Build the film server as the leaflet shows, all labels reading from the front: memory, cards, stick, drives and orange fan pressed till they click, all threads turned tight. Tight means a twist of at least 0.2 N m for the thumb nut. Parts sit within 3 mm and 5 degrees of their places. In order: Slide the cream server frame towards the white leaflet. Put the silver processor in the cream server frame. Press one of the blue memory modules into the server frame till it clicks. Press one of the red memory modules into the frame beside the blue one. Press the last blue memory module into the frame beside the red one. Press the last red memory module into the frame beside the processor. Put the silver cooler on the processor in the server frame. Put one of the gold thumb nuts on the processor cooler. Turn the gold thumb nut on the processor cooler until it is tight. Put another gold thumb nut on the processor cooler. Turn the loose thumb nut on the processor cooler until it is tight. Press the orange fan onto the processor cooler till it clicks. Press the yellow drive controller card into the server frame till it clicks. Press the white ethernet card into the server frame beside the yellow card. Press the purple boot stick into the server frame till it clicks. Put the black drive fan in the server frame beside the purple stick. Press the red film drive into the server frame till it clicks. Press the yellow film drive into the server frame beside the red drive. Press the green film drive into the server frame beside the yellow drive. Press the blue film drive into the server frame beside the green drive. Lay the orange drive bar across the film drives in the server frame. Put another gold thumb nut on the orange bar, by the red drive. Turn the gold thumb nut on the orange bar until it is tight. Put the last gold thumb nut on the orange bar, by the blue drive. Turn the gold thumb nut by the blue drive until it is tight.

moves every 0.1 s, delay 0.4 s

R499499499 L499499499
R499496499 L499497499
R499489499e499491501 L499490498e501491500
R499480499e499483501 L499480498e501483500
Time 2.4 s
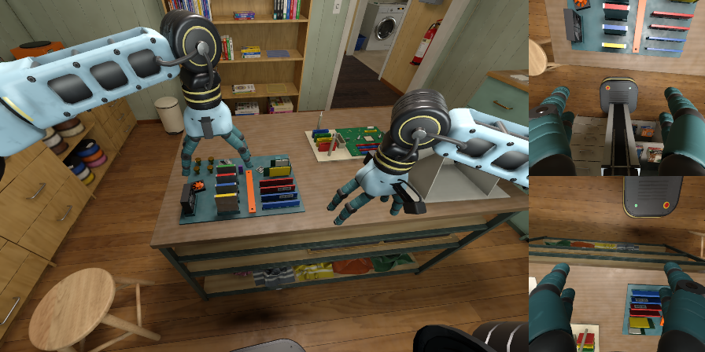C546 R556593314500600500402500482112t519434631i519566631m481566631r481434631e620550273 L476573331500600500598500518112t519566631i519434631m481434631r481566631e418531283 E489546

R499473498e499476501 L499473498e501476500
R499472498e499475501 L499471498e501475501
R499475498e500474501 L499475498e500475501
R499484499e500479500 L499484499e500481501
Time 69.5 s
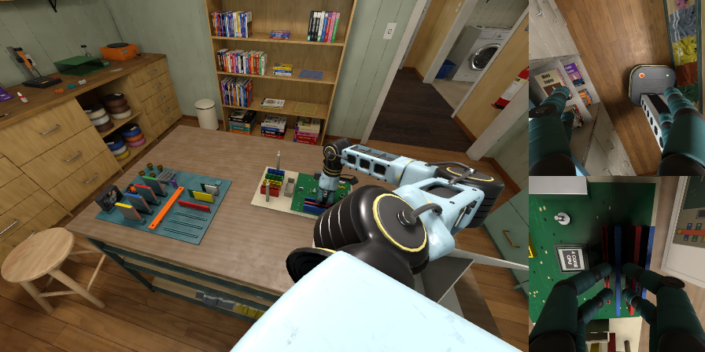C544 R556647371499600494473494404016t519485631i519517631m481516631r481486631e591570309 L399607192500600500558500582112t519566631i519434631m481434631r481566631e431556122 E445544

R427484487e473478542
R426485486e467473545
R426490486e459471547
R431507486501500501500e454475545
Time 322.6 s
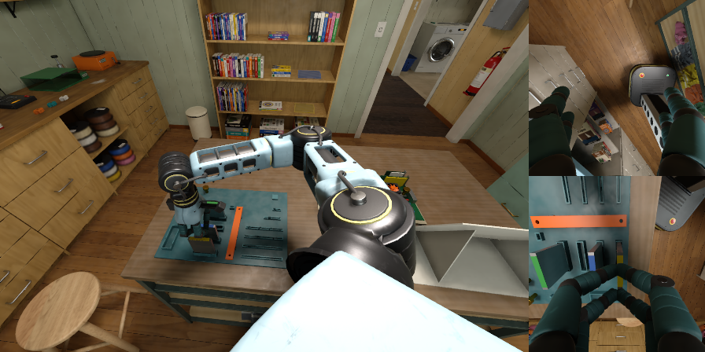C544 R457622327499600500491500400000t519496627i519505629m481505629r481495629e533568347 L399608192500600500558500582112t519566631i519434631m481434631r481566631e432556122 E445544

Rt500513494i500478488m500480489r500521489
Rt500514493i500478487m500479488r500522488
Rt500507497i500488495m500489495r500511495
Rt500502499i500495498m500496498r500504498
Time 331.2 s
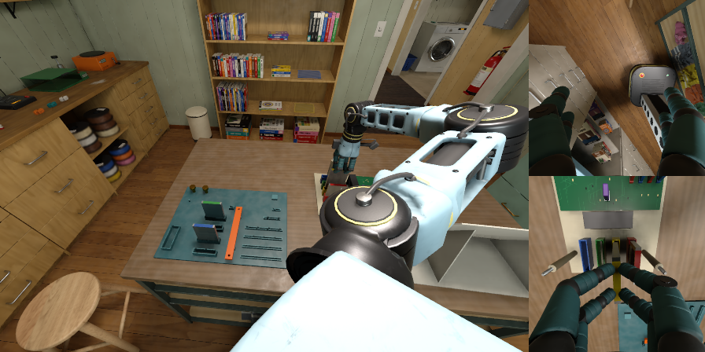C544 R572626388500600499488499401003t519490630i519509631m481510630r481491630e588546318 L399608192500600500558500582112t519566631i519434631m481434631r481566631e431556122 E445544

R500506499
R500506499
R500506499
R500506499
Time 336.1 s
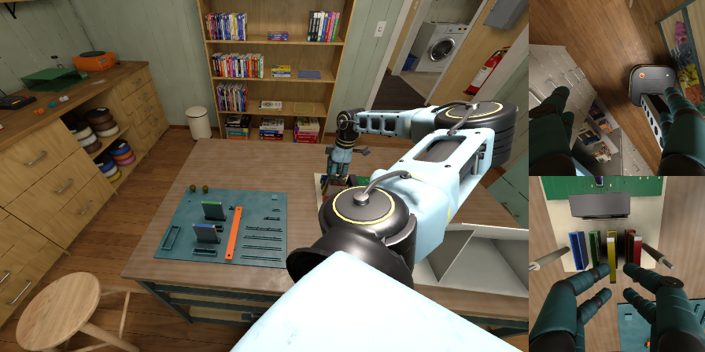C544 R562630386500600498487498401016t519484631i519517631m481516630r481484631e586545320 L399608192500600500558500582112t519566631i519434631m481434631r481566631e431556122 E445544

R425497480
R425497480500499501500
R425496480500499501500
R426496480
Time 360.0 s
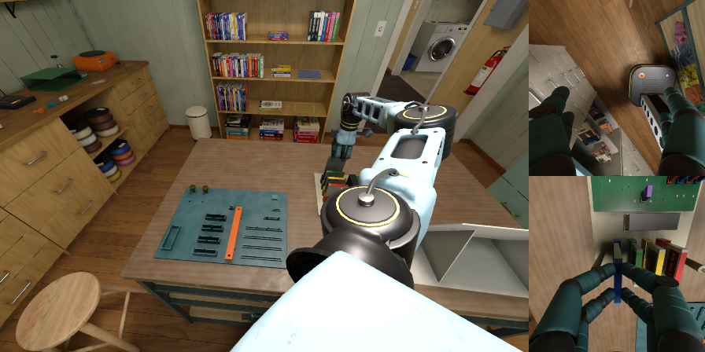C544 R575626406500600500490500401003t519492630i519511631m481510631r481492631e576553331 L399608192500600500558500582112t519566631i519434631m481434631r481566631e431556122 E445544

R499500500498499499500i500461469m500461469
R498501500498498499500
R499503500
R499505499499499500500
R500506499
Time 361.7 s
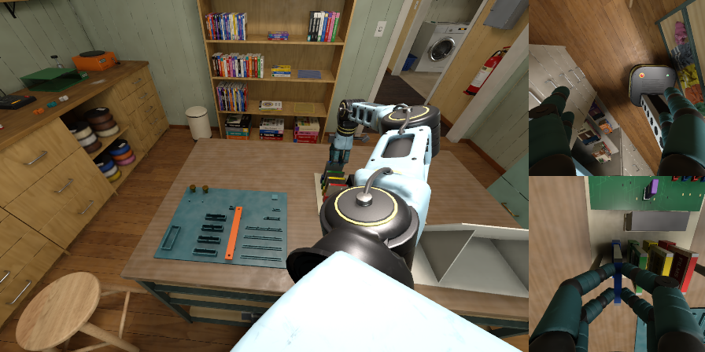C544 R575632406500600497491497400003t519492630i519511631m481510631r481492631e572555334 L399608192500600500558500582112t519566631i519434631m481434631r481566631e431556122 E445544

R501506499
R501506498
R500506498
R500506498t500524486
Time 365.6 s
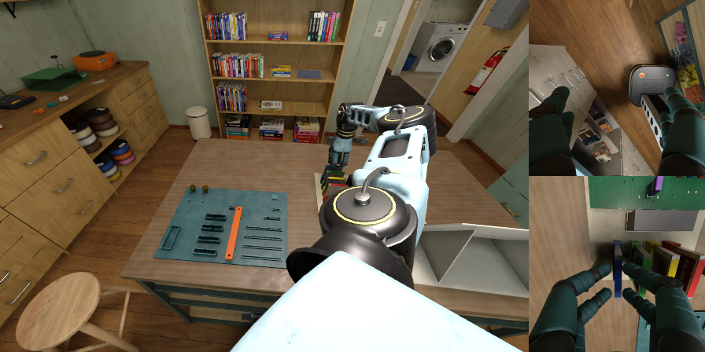C544 R574632406501600498492498400020t519482631i519518631m481518631r481482631e574553333 L399608192500600500558500582112t519566631i519434631m481434631r481566631e431556122 E445544

R450510471499477501500
R449512470499477501500e504500496
R449512469499477502500e502501498
R449512469500477502500e500504501
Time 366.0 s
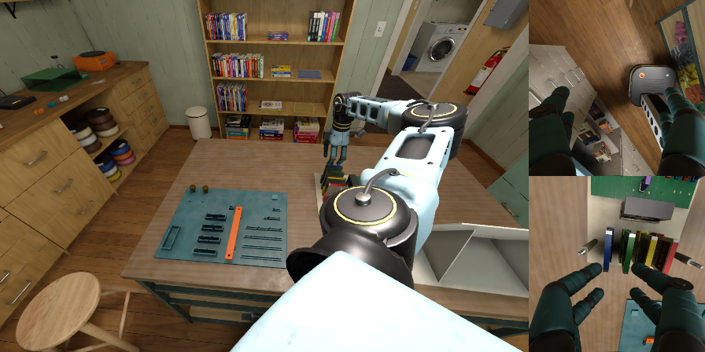C544 R564625400501600498508498400035t519474631i519526631m481526631r481474631e579550329 L399608192500600500558500582112t519566631i519434631m481434631r481566631e431556122 E445544

R450512470500477501500
R450512470500477501500
R450512470500477501500
R450512470500477501500
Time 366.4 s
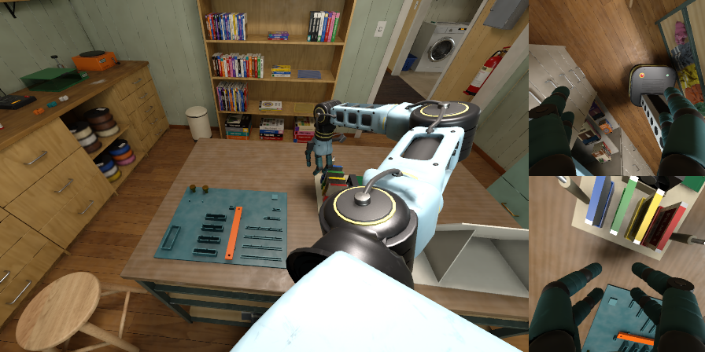C544 R547629391501600498534498406036t519474631i519526631m481526631r481474631e580550327 L399608192500600500558500582112t519566631i519434631m481434631r481566631e431556122 E445544

R450512470500477501500
R450512470499477501500
R451511470499477501500
R451511471500477501500
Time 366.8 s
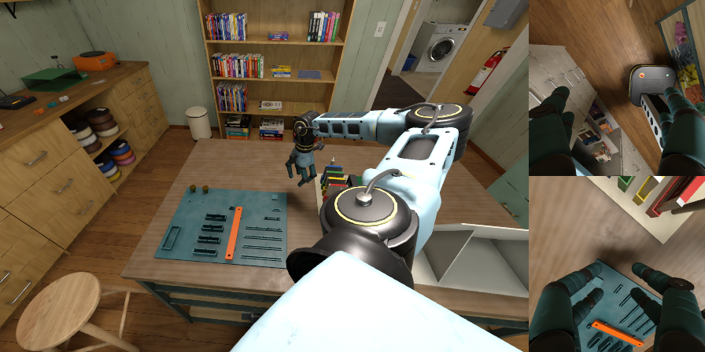C544 R530633381501600499558499419036t519474631i519526631m481526631r481474631e578551330 L399608192500600500558500582112t519566631i519434631m481434631r481566631e431556122 E445544

R451511471500477501500
R450512471500477501500
R451512470500478501500
R451511471500478501500
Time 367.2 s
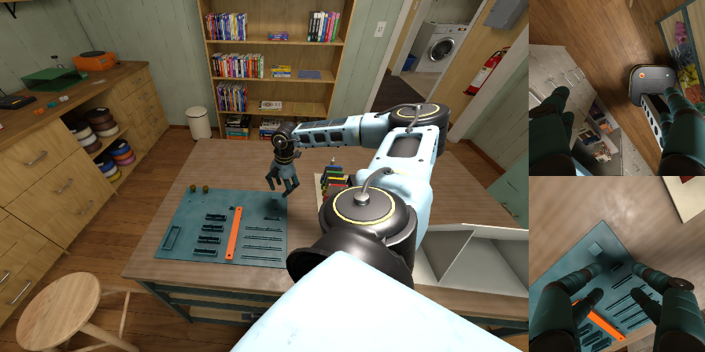C544 R513637371501600499578498437036t519474631i519526631m481526631r481474631e572554335 L399608192500600500558500582112t519566631i519434631m481434631r481566631e431556122 E445544

R451511471500478501500
R451511471500477501500
R454514472500479501500
R465520478500483501500
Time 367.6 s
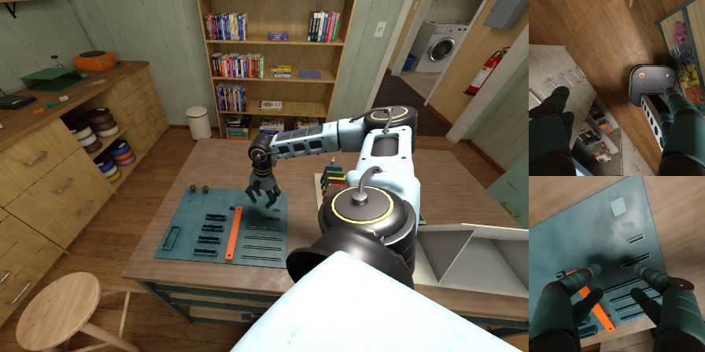C544 R496641362501600499591499460036t519474631i519526631m481526631r481474631e562559341 L399608192500600500558500582112t519566631i519434631m481434631r481566631e431556122 E445544

R477523485500489501500
R489517492
hold
hold
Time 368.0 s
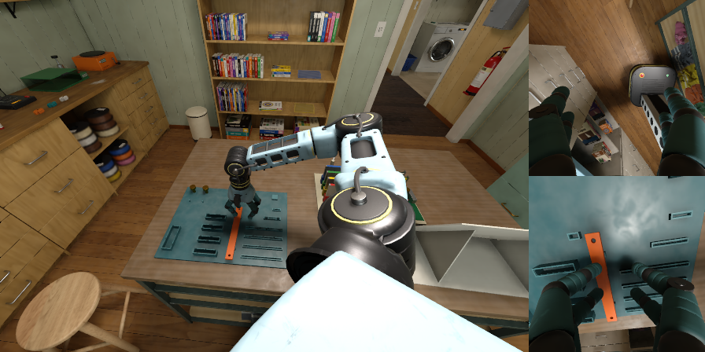C544 R480646353501600499599499484036t519474631i519526631m481526631r481474631e550565345 L399608192500600500558500582112t519566631i519434631m481434631r481566631e432556122 E445544

hold
R501500500
hold
R501505501e497499501
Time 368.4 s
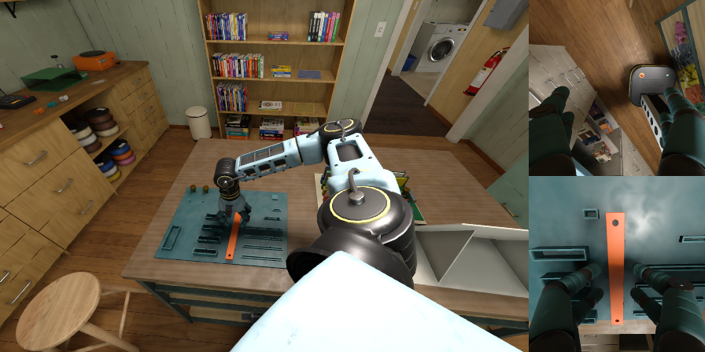C544 R476651350500600499600500491036t519474631i519526631m481526631r481474631e547567345 L399608192500600500558500582112t519566631i519434631m481434631r481566631e432556122 E445544

R500512501501500501500e495501501
R500518501
R500520500
R501516500
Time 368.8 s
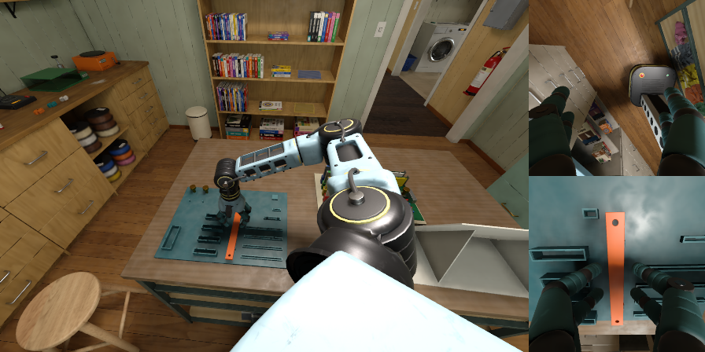C544 R476652350500600499600500491036t519474631i519526631m481526631r481474631e546567346 L399608192500600500558500582112t519566631i519434631m481434631r481566631e432556122 E445544

hold
hold
hold
R501500499t500503500i500497500m500497500r500502500
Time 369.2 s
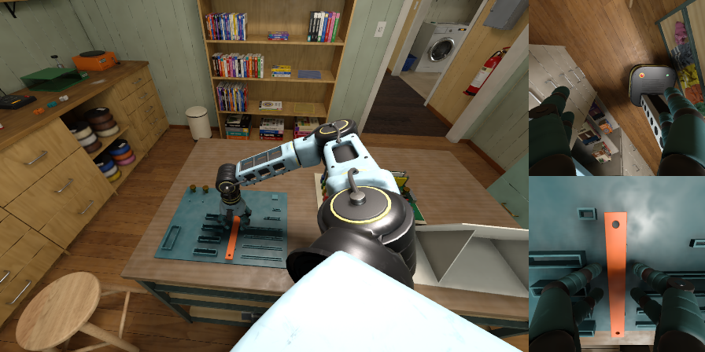C544 R476658350500600500600500491036t519474631i519526631m481526631r481474631e544569346 L399608192500600500558500582112t519566631i519434631m481434631r481566631e432556122 E445544

Rt500510500i500490500m500490500r500510500
Rt500508498i500489497m500489497r500511497
Rt500506500i500494500m500495500r500505500
Rt500501500i500499500m500499500
Rt500510497i500486496m500486496r500513496
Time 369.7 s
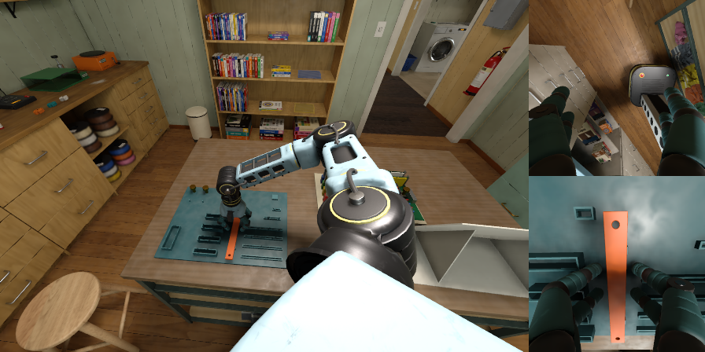C544 R476659350499600500600501491032t519476631i519524631m481525631r481475631e544569346 L399608192500600500558500582112t519566631i519434631m481434631r481566631e432556122 E445544

Rt500518492i500473487m500473488r500526488
Rt500523489i500466481m500467482r500533482
hold
Rr500531483
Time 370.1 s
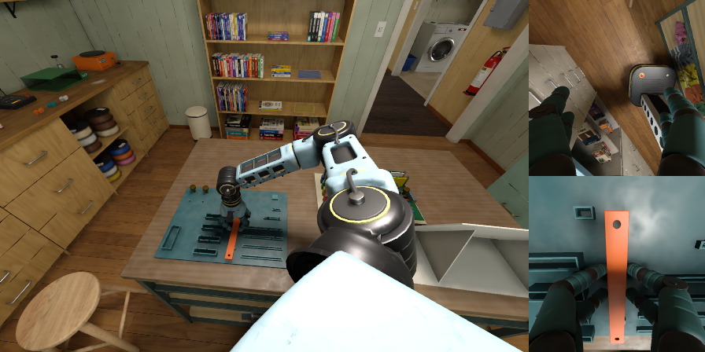C544 R476659350499600500600501491022t519482631i519519631m481519631r481481631e544569346 L399608192500600500558500582112t519566631i519434631m481434631r481566631e432556122 E445544

Rt500521490
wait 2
R505486502
R512474505
R530469514
R549472523
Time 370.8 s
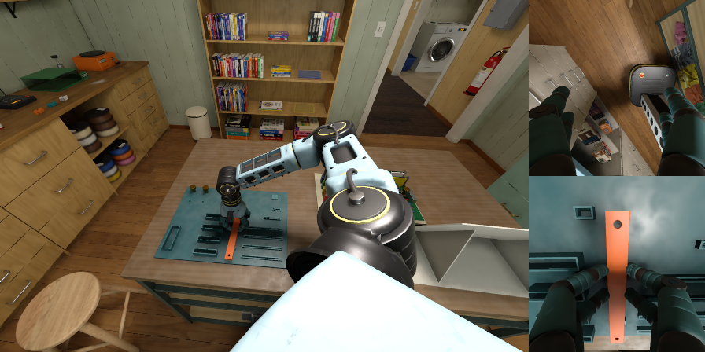C544 R476659350499600500600501491018t519484630i519517631m481517631r481483630e544569346 L399608192500600500558500582112t519566631i519434631m481434631r481566631e432556122 E445544

R563476530
R569478533
R570479533
R569479533500501499500
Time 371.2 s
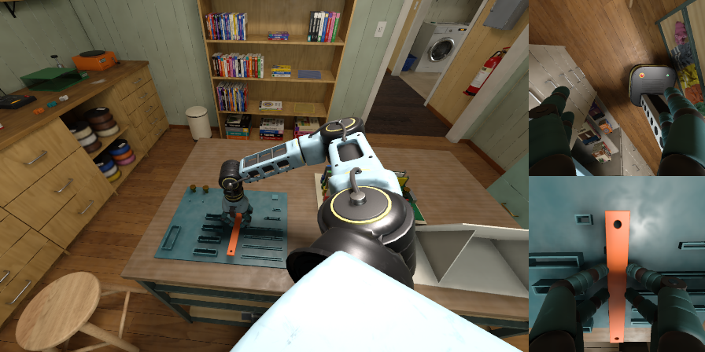C544 R482651353499600500600501491018t519484630i519517631m481517631r481483630e554564344 L399608192500600500558500582112t519566631i519434631m481434631r481566631e432556122 E445544

R569478533
R569478533e533483474
R570478533e528487475
R570478533
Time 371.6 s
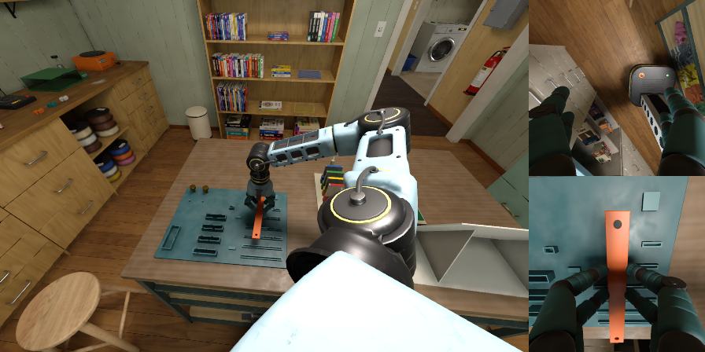C544 R504644364499600500600501491018t519484630i519517631m481517631r481483630e570555337 L399608192500600500558500582112t519566631i519434631m481434631r481566631e431556122 E445544

R570479533500501500500
R570478533
R569478533
R569478533e507501492
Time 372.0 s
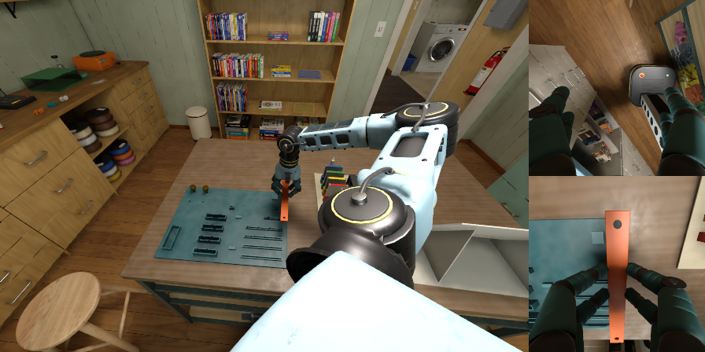C544 R527637376499600500600501490018t519484630i519517631m481517631r481483630e580550328 L399608192500600500558500582112t519566631i519434631m481434631r481566631e431556122 E445544

R569478533
R566481531
R552493525
R536506517
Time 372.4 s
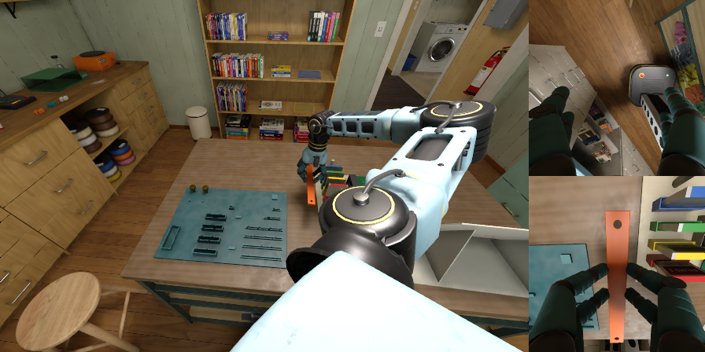C544 R550629387499600500599501489018t519484630i519517631m481517631r481483630e584547323 L399608192500600500558500582112t519566631i519434631m481434631r481566631e431556122 E445544

R518510509
R508507503
hold
hold
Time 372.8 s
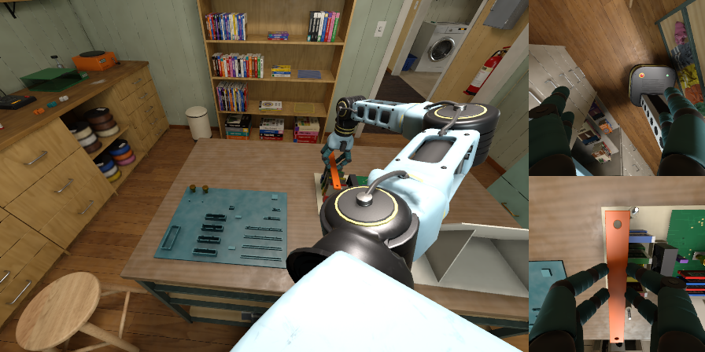C544 R570625397498600499599502489018t519484630i519517631m481517631r481483630e582549325 L399608192500600500558500582112t519566631i519434631m481434631r481566631e431556122 E445544

hold
hold
hold
hold
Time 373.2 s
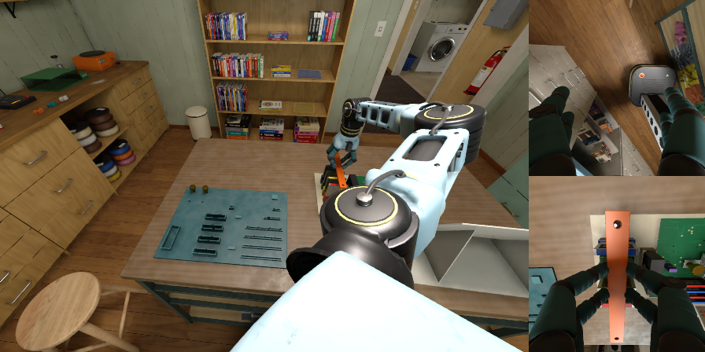C544 R574627398499600500599501489018t519484630i519517631m481517631r481483630e582550326 L399608192500600500558500582112t519566631i519434631m481434631r481566631e431556122 E445544

R498499498
hold
hold
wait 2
R500501500
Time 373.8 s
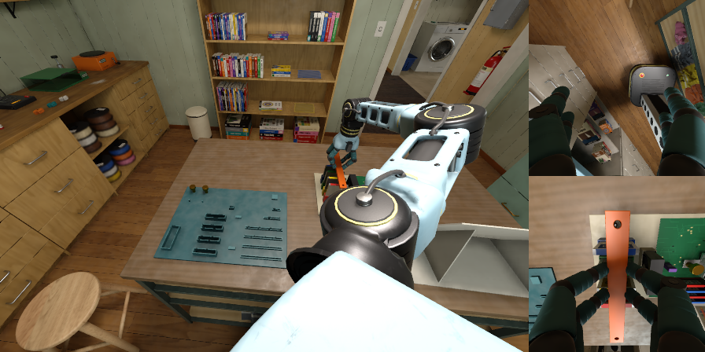C544 R573627398499600500599501489018t519484630i519517631m481517631r481483630e582549326 L399608192500600500558500582112t519566631i519434631m481434631r481566631e431556122 E445544

R499502500500499499500
R499504500499499498500
R499505500t500520491i500467481m500468481
R500506499
R500506499
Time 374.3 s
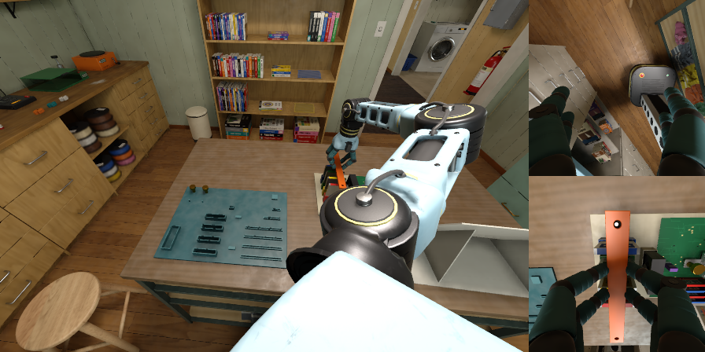C544 R573628398500600500599500490018t519484630i519517631m481517631r481483630e582550326 L399608192500600500558500582112t519566631i519434631m481434631r481566631e431556122 E445544

R500506499
R500506499
R500506499
R500506499
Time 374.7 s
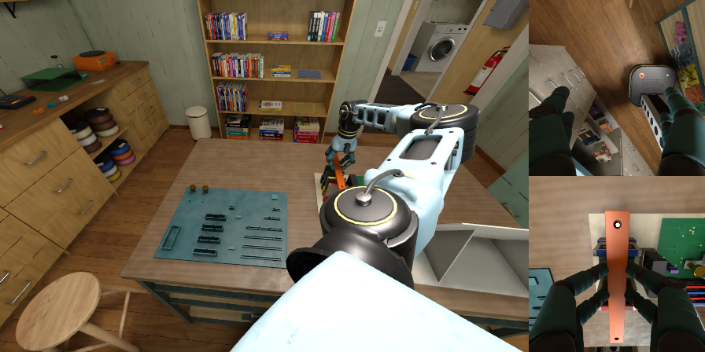C544 R573630398501600499600499490018t519484630i519517631m481517630r481483630e581550327 L399608192500600500558500582112t519566631i519434631m481434631r481566631e431556122 E445544

R500506499
R500506499
R500506499
R500506499
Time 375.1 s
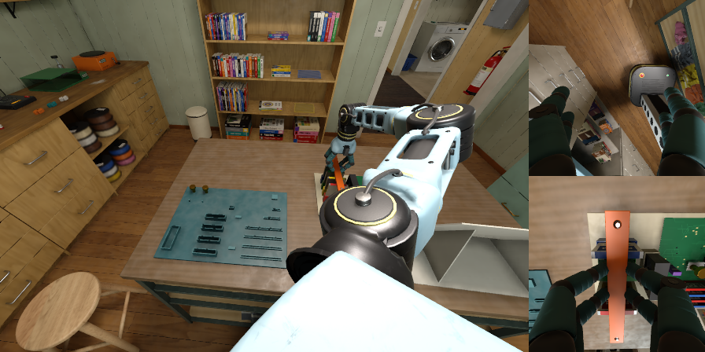C544 R573632398501600499600499490018t519484630i519517631m481517630r481483630e580551328 L399608192500600500558500582112t519566631i519434631m481434631r481566631e431556122 E445544

R500506499
R500506499
R500499499
hold
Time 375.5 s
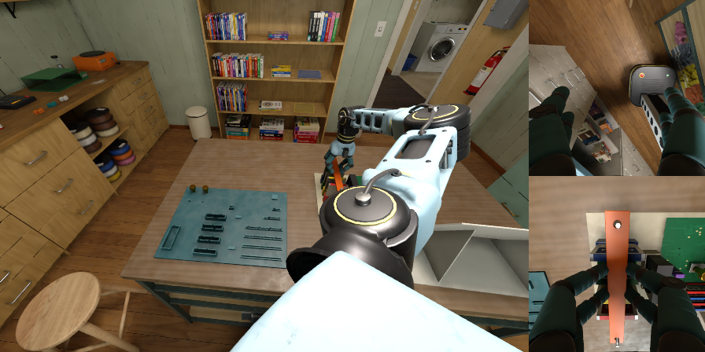C544 R573634398501600499600499490018t519484630i519517631m481517630r481483630e579551328 L399608192500600500558500582112t519566631i519434631m481434631r481566631e431556122 E445544

hold
hold
hold
hold
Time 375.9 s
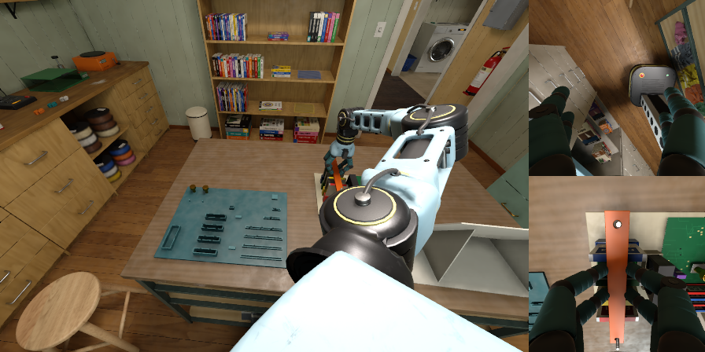C544 R573635399501600499600499490018t519484630i519517631m481517630r481483630e579551329 L399608192500600500558500582112t519566631i519434631m481434631r481566631e431556123 E445544

Rt500514494i500476488m500476488r500523489
Rt500504499i500492498m500493498r500507498
Rt500499500i500501500m500501500r500499500
Rt500497500i500503500m500503500r500497500
Rt500495500i500505500m500505500r500495500
Rt500492500i500507500m500507500r500492500
Rt500494500r500494500
Ri500503500r500497500
R500496499
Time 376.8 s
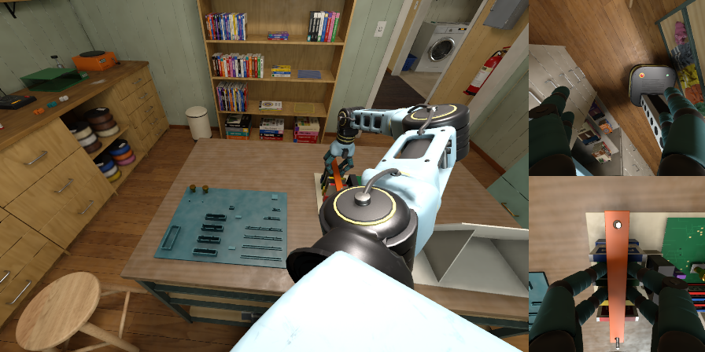C544 R573635398501600499600499490025t519480631i519521631m481520631r481480631e579551328 L399608192500600500558500582112t519566631i519434631m481434631r481566631e431556122 E445544

R500483498
R493472497
R472477493500498500500
R448490489499497500500i500498500m500499500r500501500
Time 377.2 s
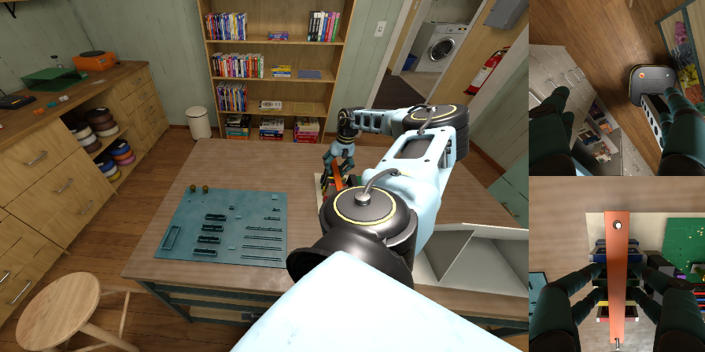C544 R573635398501600499600499490036t519474631i519526631m481526631r481474631e579551328 L399608192500600500558500582112t519566631i519434631m481434631r481566631e431556122 E445544

R431504486499496500500t500506499i500489498m500489498r500510498
R424512485498496501500t500501500i500497500m500498500r500502500
R423515484498496501500t500509498i500486496m500486496r500514496
R423516484498496501500t500498501i500505501m500504501r500496501
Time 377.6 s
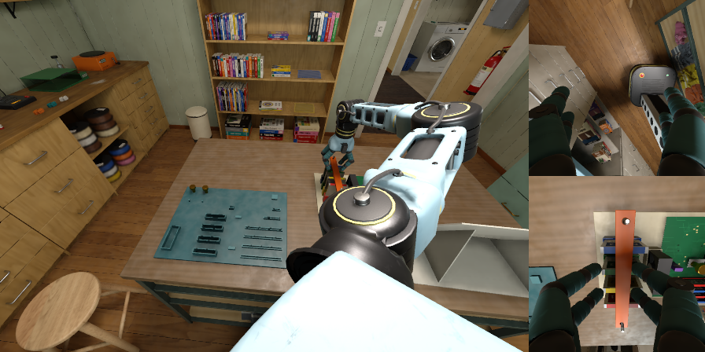C544 R565628397501600499600499492036t519474631i519526631m481526631r481474631e581549327 L399608192500600500558500582112t519566631i519434631m481434631r481566631e431556123 E445544

R423516484498496501500
R423516484498496501500
R423516484498496501500
R423516484499496501500i500502500
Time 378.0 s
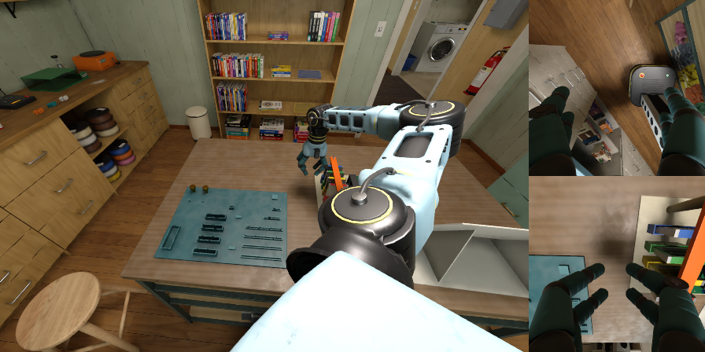C544 R540632392501600497600499496021t519480630i519516629m481517629r481483629e576551332 L399608192500600500558500582112t519566631i519434631m481434631r481566631e431556122 E445544

R423516484499496501500
R423516484499496501500
R424515484498496501500e447517517
R428515484499496501500e447516513
